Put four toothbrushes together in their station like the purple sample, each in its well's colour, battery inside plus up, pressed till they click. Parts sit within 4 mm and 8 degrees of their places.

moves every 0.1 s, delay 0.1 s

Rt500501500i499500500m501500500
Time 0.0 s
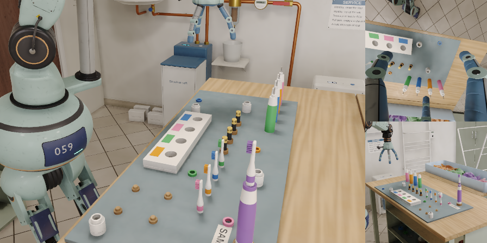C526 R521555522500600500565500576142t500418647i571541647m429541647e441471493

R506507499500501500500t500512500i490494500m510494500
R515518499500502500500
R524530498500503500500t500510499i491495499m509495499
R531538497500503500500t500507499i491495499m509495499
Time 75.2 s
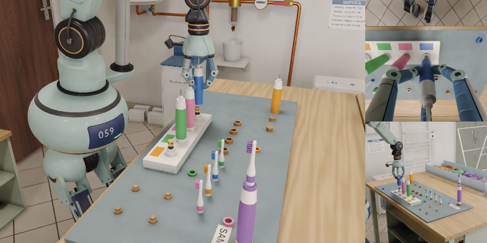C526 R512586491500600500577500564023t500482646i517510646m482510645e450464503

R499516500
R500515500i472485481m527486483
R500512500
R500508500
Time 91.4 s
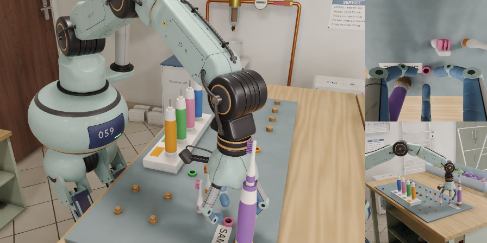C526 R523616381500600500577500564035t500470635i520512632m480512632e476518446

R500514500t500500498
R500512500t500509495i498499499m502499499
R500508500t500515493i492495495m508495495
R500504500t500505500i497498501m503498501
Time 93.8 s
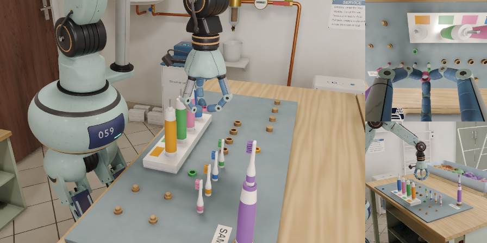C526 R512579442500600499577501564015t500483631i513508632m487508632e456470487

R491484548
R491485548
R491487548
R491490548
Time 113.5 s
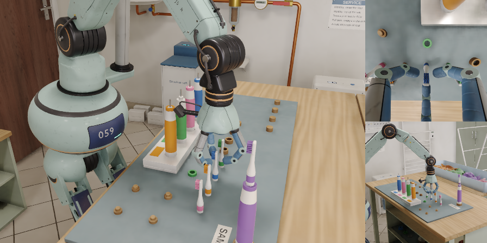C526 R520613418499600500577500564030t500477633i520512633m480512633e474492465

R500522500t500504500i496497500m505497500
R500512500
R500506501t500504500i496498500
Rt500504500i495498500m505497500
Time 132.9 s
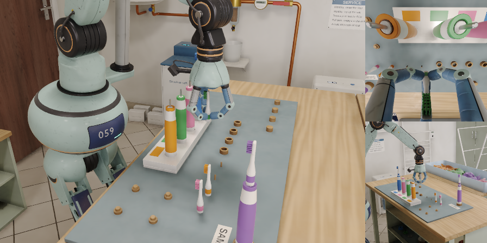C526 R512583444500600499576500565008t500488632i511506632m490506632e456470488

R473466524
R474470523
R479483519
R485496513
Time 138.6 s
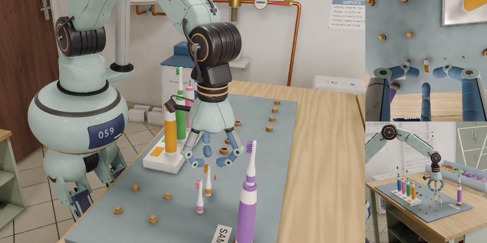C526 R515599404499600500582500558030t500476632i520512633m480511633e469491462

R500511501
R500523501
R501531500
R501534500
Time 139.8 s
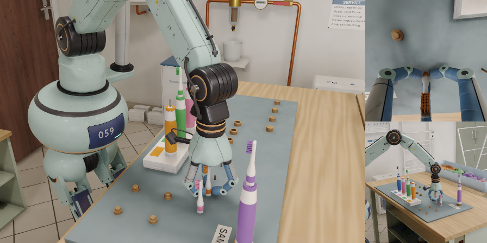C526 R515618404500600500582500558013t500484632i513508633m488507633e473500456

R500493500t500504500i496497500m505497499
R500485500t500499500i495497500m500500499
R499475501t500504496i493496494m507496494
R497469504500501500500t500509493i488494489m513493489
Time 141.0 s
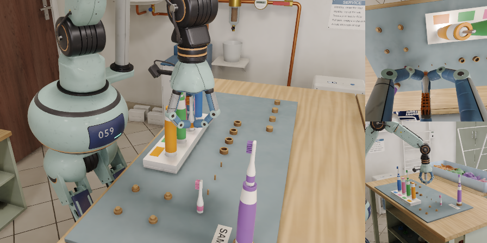C526 R504581421500600500583500556008t500487632i510506632m491505632e455472481

R480474533
R480479531
R484490524501501501500
R489500517
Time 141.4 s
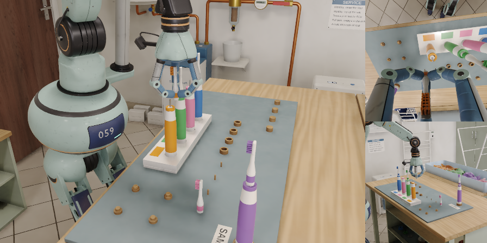C526 R495570435500600499584500555008t500487632i510506632m491505632e445465493

R495503508t500511492i485491487m516490486
R499502502501500500500t500509494i488493491m513492490
hold
hold
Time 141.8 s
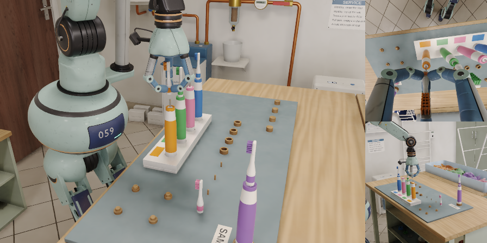C526 R493571438500600500584500554008t500487632i510506632m491505632e444464494

R501503500502496502500
R502506500504493504500
R502507500
R501506500
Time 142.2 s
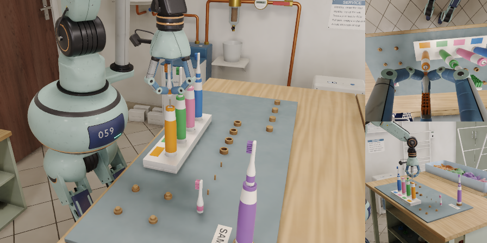C526 R494573438496600504580501559008t500487632i510506632m491505632e446466491

R499505500
R499506500
R500509500
R500512500
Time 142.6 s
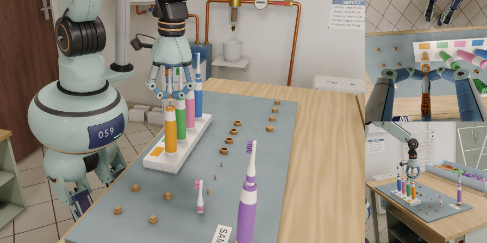C526 R494576438496600504580501559008t500487632i510506632m491505632e447466490

R500514500t500510494i488492490m513491490
R500514500t500511493i486491488m515490488
R500511501500499500500t500512491i484491486m517489486
R500506500t500513491i483490485m517489485
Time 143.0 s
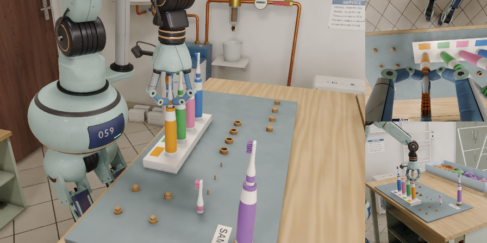C526 R494580438496600503580501560008t500487631i510506631m490505632e449467489

R500500500500500500500
R500494500
R500493500
Rt500510494i488492490m513492490
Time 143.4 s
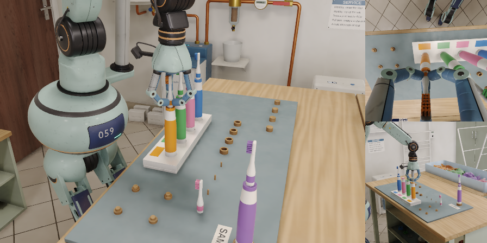C526 R494578438496600503580501560008t500487631i510506632m490505632e448467490

Rt500509495i489493491
Rt500509494
R500500500
R500503500
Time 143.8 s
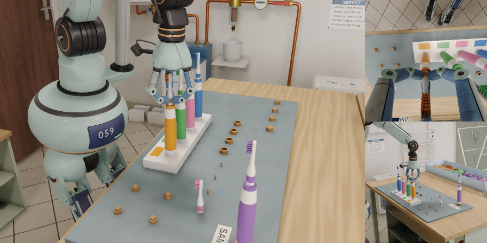C526 R494578438496600503580501560008t500486632i510506632m490505632e448466490

R500506500t500507495i491495493m510494493
Rt500502499i497498498m503498498
Rt500499500i501500500m499500500
R500499500t500497500i503502500m497502500
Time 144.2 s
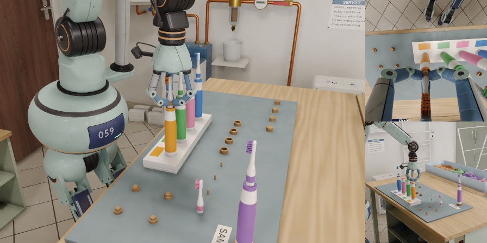C526 R494580438496600503580501560008t500486632i510506632m490505632e448467489

R500497500t500495500i504502500m496503500
R500485500t500489502i509505500m489507500
R500471500t500493500m492505500
R500459500t500497500i505503500
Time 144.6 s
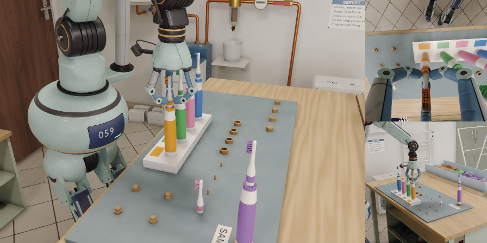C526 R494575438497600503580501560024t500478633i517509632m483509632e446465492

R499451499
R497452495
R495459489500499500500
R491478480
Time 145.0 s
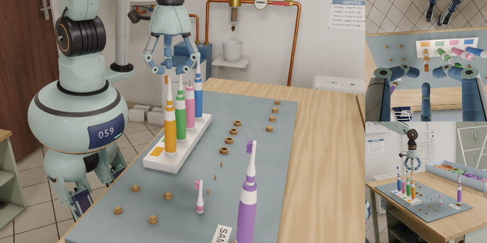C526 R493555437497600503580501560029t500477632i520511632m480511632e441463497

R487498471500499500500
R490518464
R496530461499499499500
R505536461
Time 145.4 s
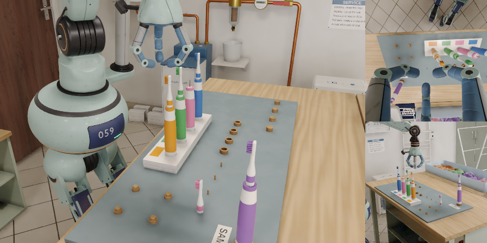C526 R489558421498600503579500562029t500477632i520511632m480511632e445466488

R512537464
R519538466499499500500
R523536468498499499500
R526537469498499499500
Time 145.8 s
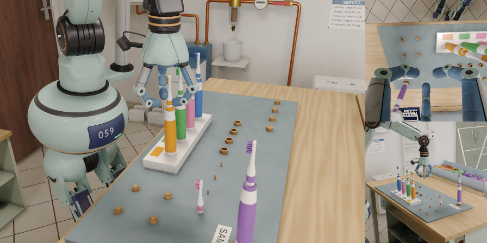C526 R494572408498600503578500562029t500477632i520511632m480511632e454476472

R527538470
R527539471499499499500
R525539474498499498500
R519536481
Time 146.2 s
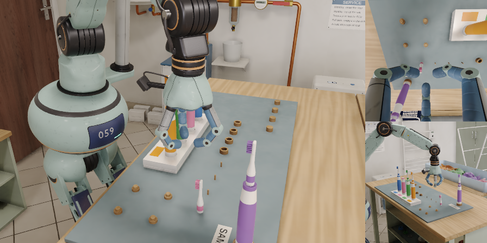C526 R505588395498600502577500563029t500477632i520511632m480511632e464490459

R512531488499499499500
R506517494
R502506498
hold
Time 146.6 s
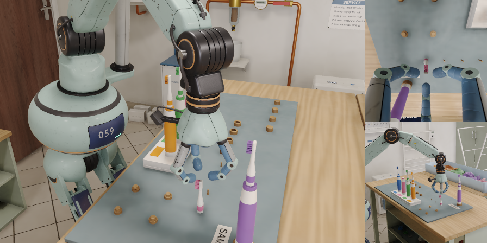C526 R510599390500600501577500564029t500477632i520511632m480511632e467497454

hold
R500511501
R500523501
R500531500
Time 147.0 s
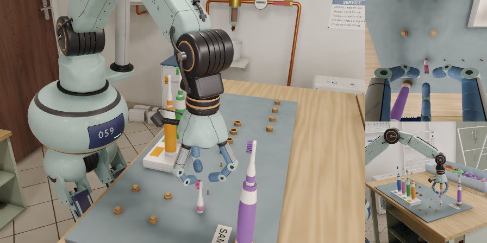C526 R510602390500600500577500564029t500477632i520511632m480511632e468498453

R500535500
R500530500
R500522500t500505500i496498500m504498500
R500513500
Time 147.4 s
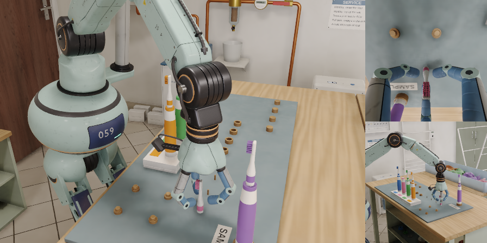C526 R510616390500600501577500564028t500478632i519511632m481511632e470505450

R500506500t500505500m504498500
Rt500504500i496498500m504498500
R500501500t500503500m504498500
R500501500t500503500i496498500m504498500
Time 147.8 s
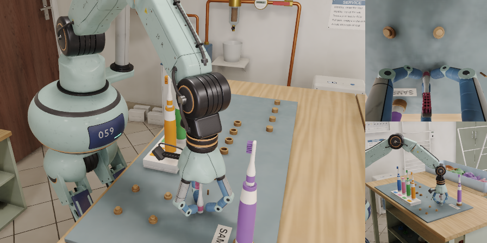C526 R510618390500600500577500564018t500484632i515509632m485509633e471505449

Rt500504500i496498500m504498500
R500493500t500504500i496498500m504497500
R500483501t500504500i496498500m504497500
R500472503t500502498i497498497m504498497
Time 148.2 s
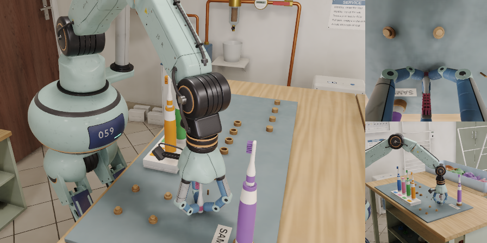C526 R510616390500600500577500564010t500487633i512507633m489507633e470504450

R501464505t500507494i490494492m511494491
R503458511t500512490i484490485m517491484
R504456519t500513490i483490485m517490484
R505458528t500512491m517490485
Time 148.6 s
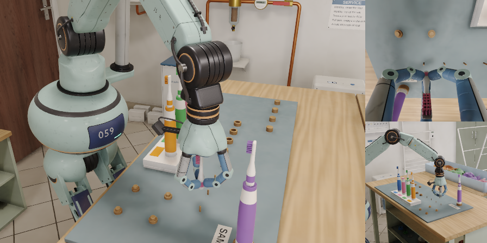C526 R511600394500600500577500564008t500488632i511506632m490506632e467493458

R506463534
R508469540
R509473543
R510477546
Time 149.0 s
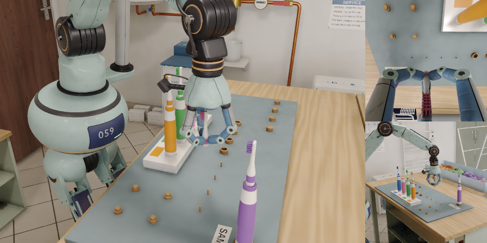C526 R514584410500600500577500564008t500488632i511506632m490506632e464481471

R509481547
R508482548501499500500
R507482548
R504482548
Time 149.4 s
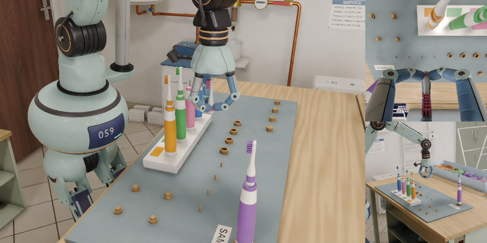C526 R518574433500600500576500565008t500488632i511506632m490506632e459472484

R501482547
R497482548
R491482547
R484483546
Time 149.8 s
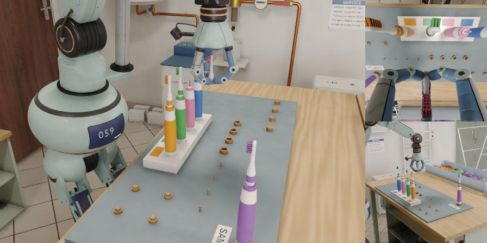C526 R517566454500600499576500565008t500488632i511506632m490506632e450466496

R478486543
R477497537
R480508530
R488519519
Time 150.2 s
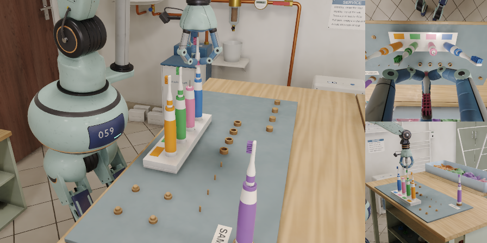C526 R508565471500600500576500565008t500488632i511506632m490506632e438462504

R494523510
R498516504
hold
R499500500500499500500
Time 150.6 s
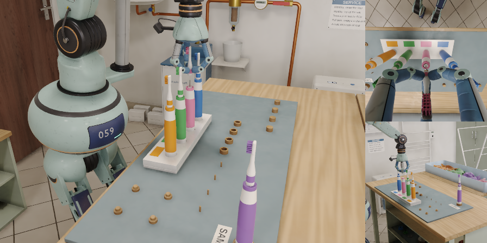C526 R506571473500600500576500565008t500488632i511506632m490506632e439462503

hold
Rm516490486
R501501499500501500500
R501504499500505502500
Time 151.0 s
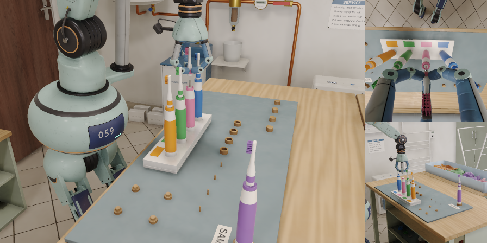C526 R506571473500600500576500565008t500488632i511506632m490506632e439462503

R501506499501507503500
R501506500501505502500
R500505500
R499505500
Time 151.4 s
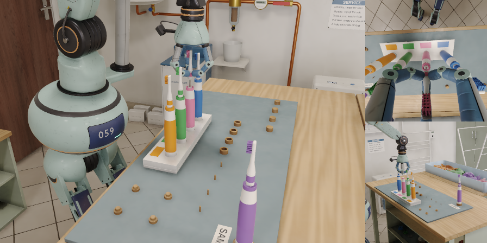C526 R506574473497600501580502559008t500488632i511506632m490506632e442463502

R500507500
R500510500
R500512500
R499513500
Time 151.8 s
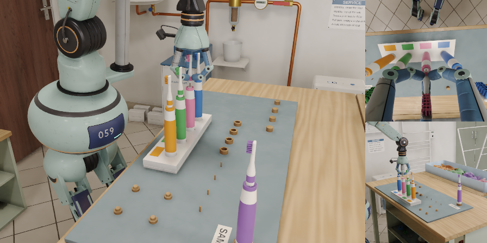C526 R506578473497600501580502559008t500488632i511506632m490506632e444463501

R500513500
R500511500
hold
R500499500
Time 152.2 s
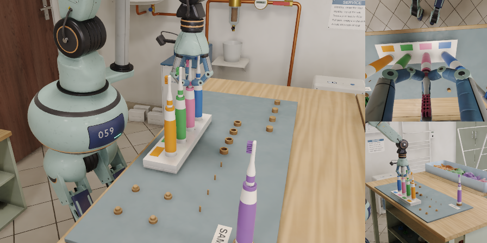C526 R506580473497600501580502559008t500488631i511506631m490506631e446464500

R500493500
R500493500
hold
hold
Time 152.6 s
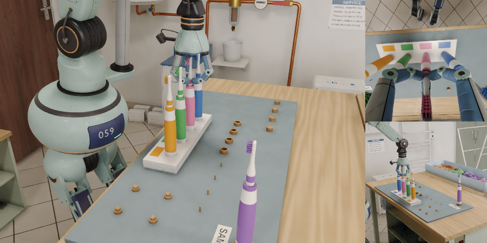C526 R506578473497600501580502559008t500488631i511506631m490506631e444463501

hold
R500503500
R500506500t500509494i487492490m513493490
Rt500503498i495497497m505497497
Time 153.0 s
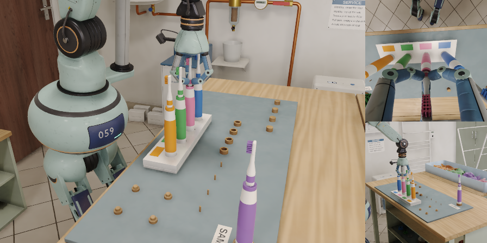C526 R506580473497600501580502559008t500488631i511506631m490506632e445463501

Rt500499500i501500500m499500500
R500499500t500497500i503502500m497502500
R500497500t500495500i504503500m495503500
R500488500t500489501i508506500m490506500
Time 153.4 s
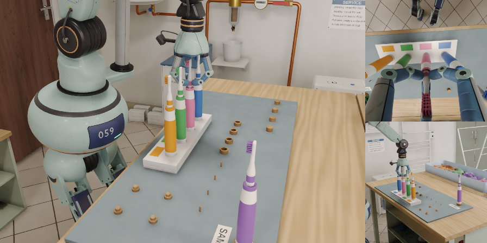C526 R506578473497600501580502559016t500484632i514508632m487508632e445463501

R500477500t500492501i507504501m492505501
R500467500i504502501m495503501
R498461501
R493464503
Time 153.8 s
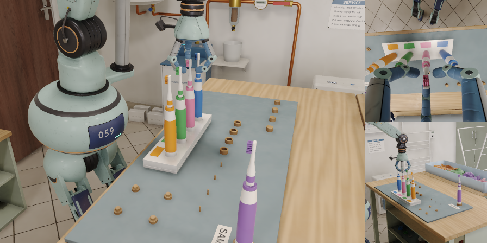C526 R506563473497600501580502559029t500477633i520511632m480511632e438461504

R486470505500500500500t500495500i504503500m496503500
R475475508500500499500t500489503i515509509m485508509
R467478511499500499500t500482512i521512514m479512514
R469482511499500499500t500481513
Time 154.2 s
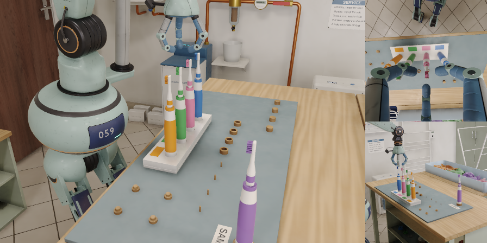C526 R496554477499600500580501559056t500466637i532519641m468518641e423460511

R477488509500500499500
R489494504
R497498501
hold
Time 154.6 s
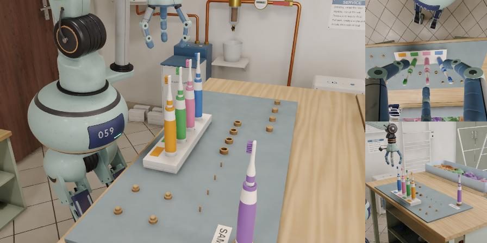C526 R490550479500600500580500559078t500453646i541524646m459524647e415460515

Rt500499500
hold
Rt500499500
hold
